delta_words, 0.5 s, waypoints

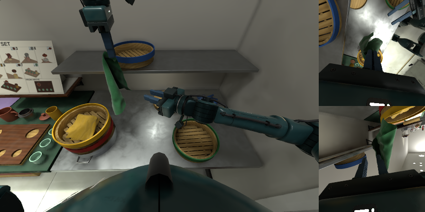R -36 297 348, -81 17 56, -57 1 -82, 27. L -156 155 392, 1 100 0, 15 0 -99, 3. Base. Head 0 46. Camera 611, 0 72 70, 100 0 0

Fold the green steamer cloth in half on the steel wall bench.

R right 0 L right 0 open 1 B500500500 E501500
